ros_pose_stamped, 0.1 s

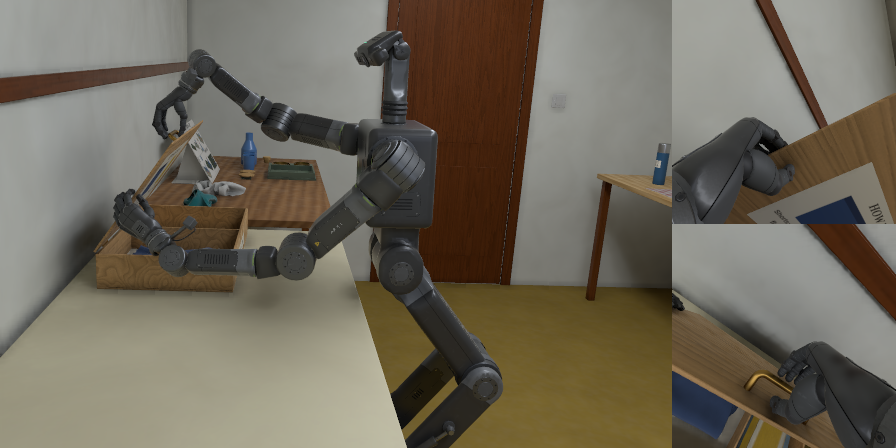R 608 -271 1201, -11 0 -99, 99 0 -11, 30, tips 15 24 124, 21 69 125, 4 69 125, -13 70 122, -28 72 109. L 660 -4 1069, 26 -89 37, -78 -42 -46, 9, tips 16 -36 123, 21 -58 124, 4 -61 124, -13 -59 122, -27 -64 109. Base. Camera 274 1748 1447, -8 -97 -24, -100 7 5
right_pose: {position: {x: 0.6082, y: -0.2706, z: 1.2009}, orientation: {x: -0.706, y: -0.706, z: 0.039, w: 0.037}}
right_gripper: {position: 0.0298}
right_thumb: {thumb_x: 0.0151, thumb_y: 0.0245, thumb_z: 0.1242}
right_index: {index_x: 0.0212, index_y: 0.0692, index_z: 0.1254}
right_middle: {middle_x: 0.0038, middle_y: 0.0694, middle_z: 0.1252}
right_ring: {ring_x: -0.0127, ring_y: 0.0703, ring_z: 0.1219}
right_little: {little_x: -0.0276, little_y: 0.0717, little_z: 0.1092}
left_pose: {position: {x: 0.6603, y: -0.0044, z: 1.0686}, orientation: {x: 0.345, y: -0.441, z: 0.768, w: 0.310}}
left_gripper: {position: 0.0086}
left_thumb: {thumb_x: 0.0156, thumb_y: -0.0358, thumb_z: 0.1226}
left_index: {index_x: 0.0211, index_y: -0.0577, index_z: 0.1239}
left_middle: {middle_x: 0.0040, middle_y: -0.0611, middle_z: 0.1241}
left_ring: {ring_x: -0.0126, ring_y: -0.0589, ring_z: 0.1218}
left_little: {little_x: -0.0272, little_y: -0.0642, little_z: 0.1090}
base: {forward: 0.0000, left: 0.0000, turn_left: 0.000}

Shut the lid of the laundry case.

right_pose: {position: {x: 0.6083, y: -0.2703, z: 1.2014}, orientation: {x: -0.706, y: -0.706, z: 0.038, w: 0.037}}
right_gripper: {position: 0.0280}
right_thumb: {thumb_x: 0.0151, thumb_y: 0.0269, thumb_z: 0.1242}
right_index: {index_x: 0.0212, index_y: 0.0667, index_z: 0.1254}
right_middle: {middle_x: 0.0038, middle_y: 0.0668, middle_z: 0.1252}
right_ring: {ring_x: -0.0127, ring_y: 0.0673, ring_z: 0.1219}
right_little: {little_x: -0.0276, little_y: 0.0692, little_z: 0.1092}
left_pose: {position: {x: 0.6610, y: -0.0043, z: 1.0694}, orientation: {x: 0.346, y: -0.441, z: 0.768, w: 0.310}}
left_gripper: {position: 0.0000}
left_thumb: {thumb_x: 0.0164, thumb_y: -0.0407, thumb_z: 0.1214}
left_index: {index_x: 0.0210, index_y: -0.0576, index_z: 0.1238}
left_middle: {middle_x: 0.0040, middle_y: -0.0612, middle_z: 0.1240}
left_ring: {ring_x: -0.0125, ring_y: -0.0579, ring_z: 0.1214}
left_little: {little_x: -0.0272, little_y: -0.0643, little_z: 0.1090}
